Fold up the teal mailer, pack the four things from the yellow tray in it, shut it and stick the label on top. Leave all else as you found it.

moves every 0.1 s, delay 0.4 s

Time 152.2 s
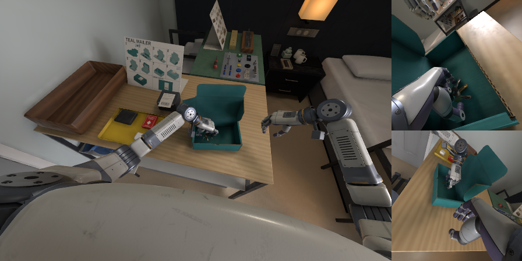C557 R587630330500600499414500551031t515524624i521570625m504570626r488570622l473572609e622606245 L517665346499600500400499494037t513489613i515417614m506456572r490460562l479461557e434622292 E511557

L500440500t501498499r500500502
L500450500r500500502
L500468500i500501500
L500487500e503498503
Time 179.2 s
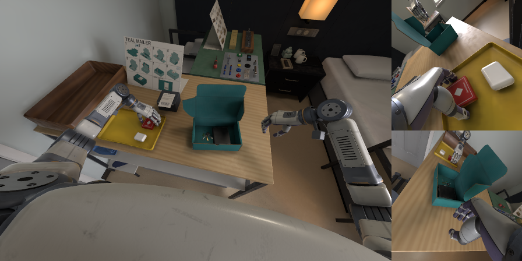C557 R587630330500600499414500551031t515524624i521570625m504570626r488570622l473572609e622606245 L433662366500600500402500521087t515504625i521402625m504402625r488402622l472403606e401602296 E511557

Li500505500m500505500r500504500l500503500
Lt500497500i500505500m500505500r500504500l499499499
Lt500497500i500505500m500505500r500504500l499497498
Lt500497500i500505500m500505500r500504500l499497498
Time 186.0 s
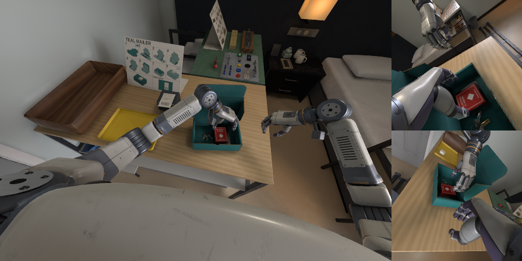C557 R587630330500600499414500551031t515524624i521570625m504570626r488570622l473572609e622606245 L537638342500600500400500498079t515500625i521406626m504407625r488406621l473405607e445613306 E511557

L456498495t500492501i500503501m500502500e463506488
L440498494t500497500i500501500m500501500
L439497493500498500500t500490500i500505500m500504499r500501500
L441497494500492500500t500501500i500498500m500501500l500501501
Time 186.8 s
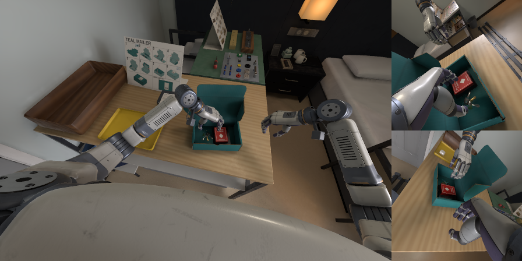C557 R588630330500600499414500551031t515524624i521570625m504570626r488570622l473572609e622606245 L511636339500600501400500492069t515493625i521408626m504409625r488408621l473406607e425614299 E511557

L446499495500479501500t500502500r500502500
L446500498500479501500i500501500r500501500e459489465
L447501500500479501500t500499500m500501500r500501500l500501500e462487465
L447503503500479500500r500501500e465484465
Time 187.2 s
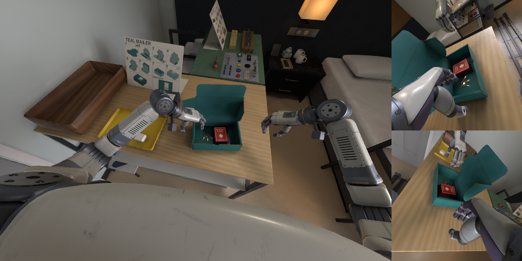C557 R587630330500600499414500551031t515524624i521570625m504570626r488570622l473572609e622606245 L490636337500600500407500464072t515496624i521410625m504409625r488408621l473408608e406613287 E511557

L447504505500479500500i500502500e467481466
L447505506500479500500i500501500m500501500e471481467
L447505506500479501500t500499500i500501500r500501500l500500501e475481468
L446505506500479501500m500501500l500503501e478482469
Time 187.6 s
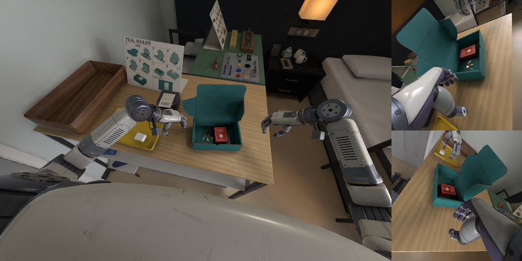C557 R587630330500600499414500551031t515524624i521570625m504570626r488570622l473572609e622606245 L470636337500600500420500440070t515496624i521410625m504410625r488410621l473409608e391608273 E511557

L446505506500479501500t500499500i500501500r500502500l500501501e482483470
L447505506500479500500m500501500r500501500e487487471
L448504506500479500500t500499500i500501500r500501500l499497499e491491472
L451504506500480500500m500501500e496496475
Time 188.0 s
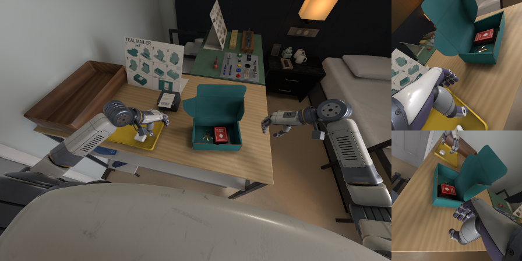C557 R587630330500600499414500551031t515524624i521570625m504570626r488570622l473572609e622606245 L453638338500600500437500423069t515495624i521411625m504411625r488411621l473409609e381601261 E511557

L457504504500483501500m500501500
L473503503500489501500
hold
hold
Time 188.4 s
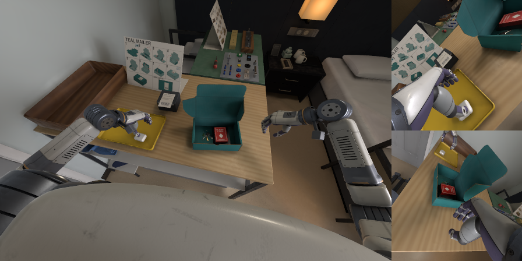C557 R587630330500600499414500551031t515524624i521570625m504570626r488570622l473572609e622606245 L433639341501600500460500408067t515494624i521412625m504412625r488412621l473412610e377597250 E511557

hold
hold
L501519500
L501538500
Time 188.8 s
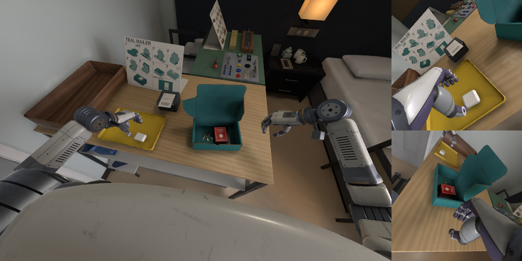C557 R587630330500600499414500551031t515524624i521570625m504570626r488570622l473572609e622606245 L426640341500600500469500405067t515494624i521412625m504412625r488412621l473412610e377597247 E511557

L501547500
L501538501500500500500
L501528500
L501521500
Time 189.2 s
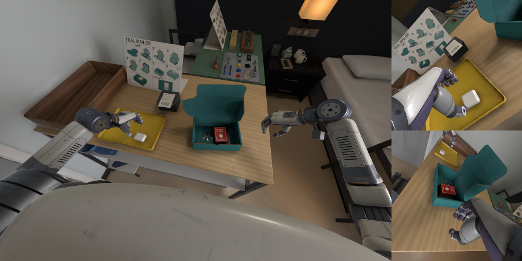C557 R587630330500600499414500551031t515524624i521570625m504570626r488570622l473572609e622606245 L426649341500600500469500405067t515494624i521412625m504412625r488412621l473412610e379600246 E511557

L500517499
L500514500
L500510500
hold
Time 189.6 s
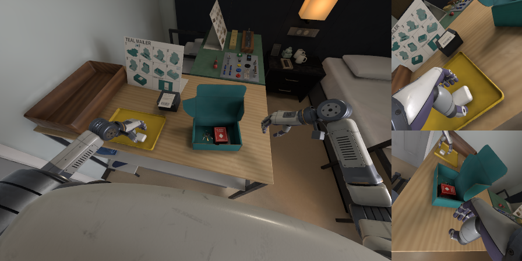C557 R587630330500600499414501551031t515524624i521570625m504570626r488570622l473572609e622606245 L427658341500600500469499405067t515494624i521412625m504412625r488412621l473412610e382604245 E511557

hold
Lt500494500i500506500m500505500r500505500l500502500
Ll500502500
Li500506500m500505500r500505500l500501499
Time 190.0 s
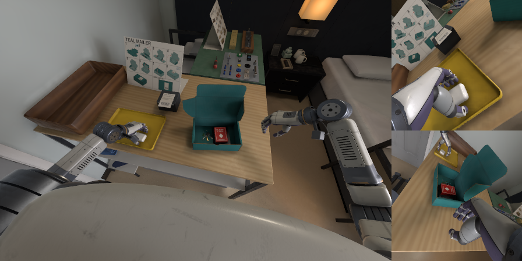C557 R587630330500600499414500551031t515524624i521570625m504570626r488570622l473572609e622606245 L427663341500600500469500405067t515494624i521412625m504412625r488412621l473412610e384606244 E511557

Lt500495500i500505500m500505500r500505500l499498499
Lt500496500i500505500m500505500r500505500l499497498
Lt500496500i500505500m500505500r500505500l499496498
Lt500496500i500505500m500505500r500505500l499492498
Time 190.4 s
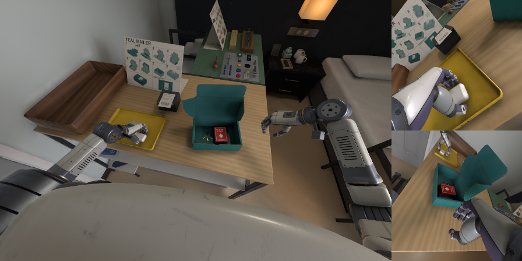C557 R587630330500600499414500551031t515524624i521570625m504570626r488570622l473572609e622606245 L427662341500600500469500405057t515489624i521418625m504417625r488416621l474418611e384606244 E511557

Lt500496500i500505500m500505500r500505500
Lt500496500i500505500m500505500r500505500
Lt500501500i500499500m500505500r500505500
Lt500496500i500501500m500501500r500505500
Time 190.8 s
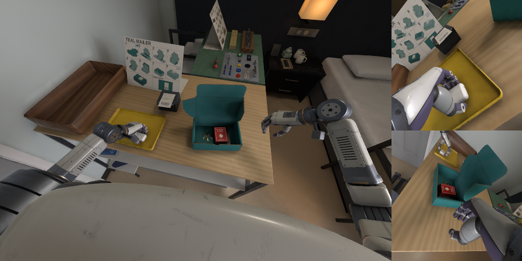C557 R587630330500600499414500551031t515524624i521570625m504570626r488570622l473572609e622606245 L427662341500600500469500405046t515485624i521424625m504423625r488422621l473416611e384606244 E511557

Lt500487498i500505499m500502499
Lt501478496i500510498m500503498r500501500
Lt501477495i500511498m500505498r500502500
Lt500477495i500512498m500506498r500503499
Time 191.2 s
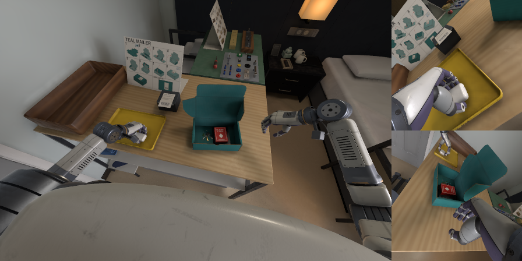C557 R587630330500600499414500551031t515524624i521570625m504570626r488570622l473572609e622606245 L427662341500600500469500405044t516485624i521425625m504427626r488428622l472410609e384606244 E511557

hold
hold
L500487500
L501474500
L504457500500504500500
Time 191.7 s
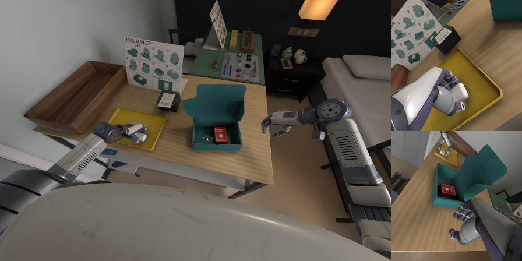C557 R587630330500600499414500551031t515524624i521570625m504570626r488570622l473572609e622606245 L427662341500600500469500405041t516482624i521426625m504426625r488427622l472410609e384606244 E511557

L510451498500508500500
L527457497500514500500
L544471495499517500500
L556484494499520500500
L559488494500520500500
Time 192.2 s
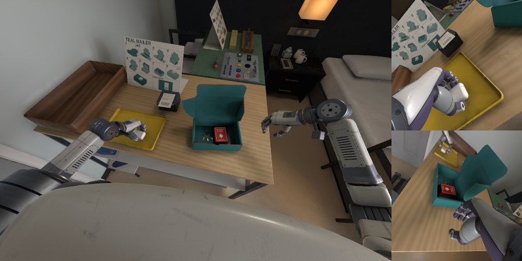C557 R587630330500600499414500551031t515524624i521570625m504570626r488570622l473572609e622606245 L427652341500600500466500406041t516482624i521426625m504426625r488427621l472410609e379600247 E511557

L560491493500520499500
L560490492500521499500e524522533
L560490493500521499500
L560491494500520500500
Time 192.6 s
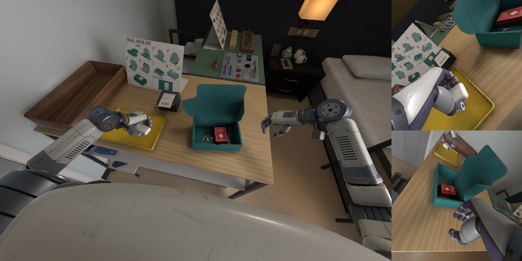C557 R587630330500600499414501551031t515524624i521570625m504570626r488570622l473572609e622606245 L444641340499600500446499416041t516482624i521426625m504426625r488427621l472410609e379599257 E511557

L561492496500520500500
L560493497500520500500
L560495501500521499500
L560496503500520499500
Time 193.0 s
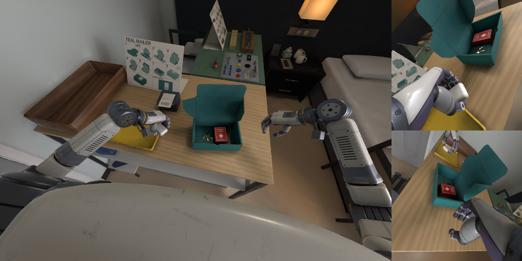C557 R587630330500600499414501551031t515524624i521570625m504570626r488570622l473572609e622606245 L466637337500600500426500433041t516482624i521426625m504426625r488427621l472410609e389607271 E511557

L560498506500520499500t499479495m501506499
L561498507500520500500
L561499507500520500500
L561498507500519500500
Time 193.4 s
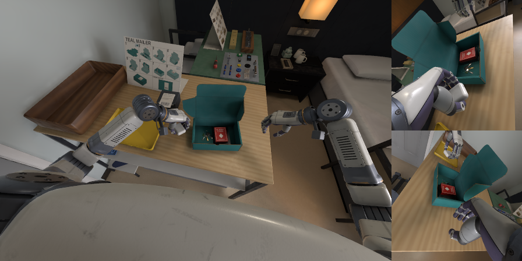C557 R587630330500600499414501551031t515524624i521570625m504570626r488570622l473572609e622606245 L489635337499600500411500455041t516482624i521426625m504426625r488427621l472410609e405613286 E511557

L561498506500515499500
L559500507500509499500
L552513506500504499500
L541526505
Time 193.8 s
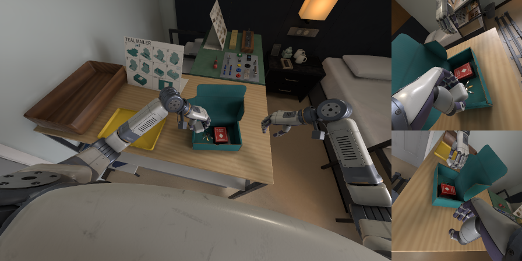C557 R587630330500600499414501551031t515524624i521570625m504570626r488570622l473572609e622606245 L515635340499600500401499483041t515482624i521426625m504426625r488427622l472410609e425614300 E511557

L524538503
L509540501
L500534500
L498524499
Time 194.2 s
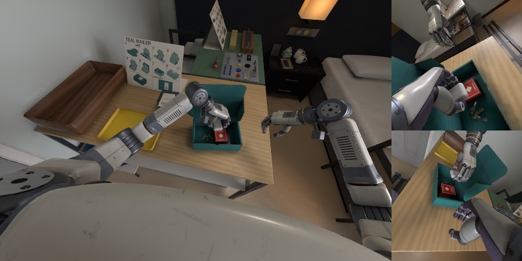C557 R587630330500600499414501551031t515524624i521570625m504570626r488570622l473572609e622606245 L535639342499600499400499492041t515482624i521426625m504426625r487427622l472410609e443613305 E511557

L499513500
L500508500
hold
hold
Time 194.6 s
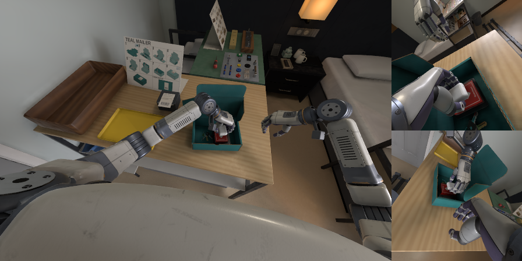C557 R587630330500600499414501551031t515524624i521570625m504570626r488570622l473572609e622606245 L537650343500600499400500492041t515482624i521426625m504426625r487427622l472410609e445616302 E511557

hold
hold
hold
Lt500489498i499506499m500503499r500502500
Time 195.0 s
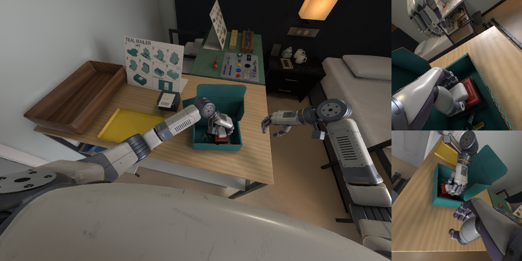C557 R587630330500600499414500551031t515524624i521570625m504570626r488570622l473572609e622606245 L537653343500600500400500492041t515482624i521426625m504426625r487427622l472410609e445617301 E511557

Lt500499500i500501500m500501500r500501500
Lt500502500i500498500m500498500r500498500l500498499
Lt500504500i500496500m500495500r500495500l500496498
Lt500507500i500491500m500490500r500489500l500494497
Lt500507500i500492500m500492500r500491500l499495498
Lt500503500i500495500l499499500
Lm500499500l499502501
L500495500l500505501
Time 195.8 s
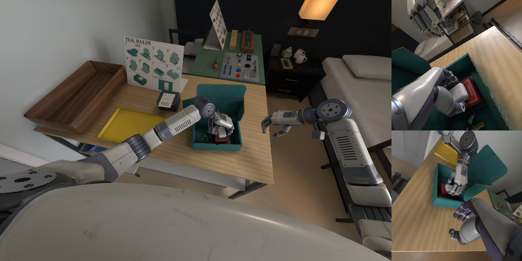C557 R587630330500600499414500551031t515524624i521570625m504570626r488570622l473572609e622606245 L537653343500600500400500492050t515487624i521422625m504421625r487422622l473409609e444617301 E511557

L500486500l500503500
L500471500
L500458500l500501500e503491510
L500459500
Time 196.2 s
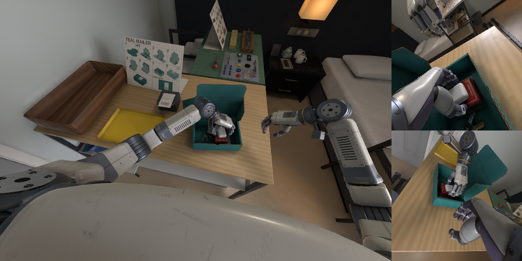C557 R587630330500600499414500551031t515524624i521570625m504570626r488570622l473572609e622606245 L537653343500600500400500492058t515490624i521417625m504417625r487416622l472410609e444617301 E511557

L500475500
Ll500501500
hold
L500500500
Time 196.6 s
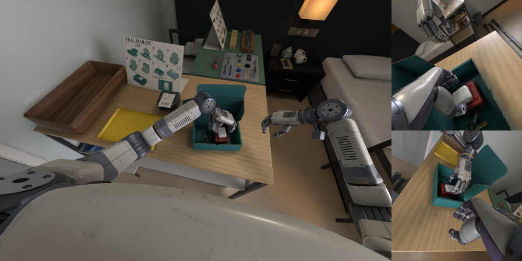C557 R587630330500600499414500551031t515524624i521570625m504570626r488570622l473572609e622606245 L537642343500600500400500492058t515490624i521417625m504417625r487416622l473413609e445614305 E511557

R500496500500501500500i500501500r500501500l499501500 L498499499499499500500
R500478499499506502500 L487494494496495497500
R501456498498512503500t500499501i500501500m500501500 L473490490492490493500
R500442497498516504500 L463487488489486490500
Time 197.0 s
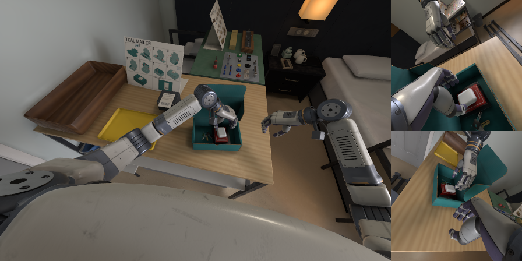C557 R587630330500600499414500551031t515524624i521570625m504570626r488570622l473572609e622606245 L537638343500600500400500492058t515490624i521417625m504417625r487416622l473415609e445613305 E511557

R499439496497517504500t500498500i500501500r500501500l500501500 L459488489488485489500
R500439496497517505500m500501500 L457489493488485490500
R499440498496516505500i500501500m500501500r500501500 L456491498488486490500t500501500i500499500m500499500r500499500l500499500
R490446505497516505500l500501500 L455493503488486490500
